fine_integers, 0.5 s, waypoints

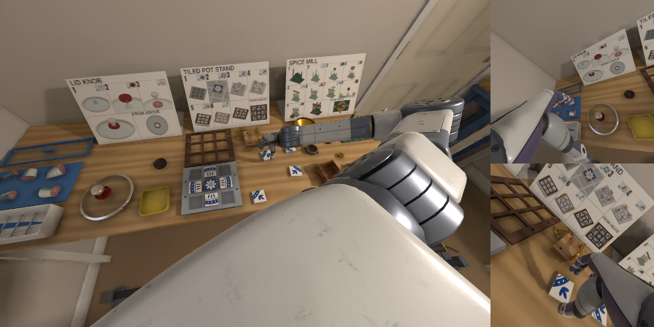R 430 -398 48, 0 1 -100, 96 -27 0, 65, tips 15 7 125, 23 86 125, 7 87 126, -10 40 66, -21 39 60. L 522 275 448, 0 0 -100, -100 0 0, 96, tips 15 12 123, 21 -106 124, 4 -106 125, -13 -107 122, -28 -104 102. Base. Head -35 57. Camera 107 -40 662, 44 -31 -84, -57 -82 0
42966,-39765,4751,-25008,-18909,-19,6457,1480,690,12489,2333,8640,12542,682,8655,12589,-985,4022,6600,-2101,3902,5982,52218,27487,44808,22226,-22202,-3,9600,1509,1202,12308,2107,-10566,12423,401,-10619,12530,-1251,-10691,12153,-2810,-10437,10222,0,0,0,-6107,9984

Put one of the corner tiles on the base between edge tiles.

43000,-39710,1543,-25048,-18895,-20,6429,1485,709,12491,2330,8635,12545,682,8643,12590,-988,4022,6574,-2118,3907,5965,52237,27489,44823,22226,-22204,-3,9600,1509,1202,12308,2107,-10566,12424,401,-10619,12530,-1251,-10691,12154,-2810,-10437,10222,-4,-14,0,-6102,9984
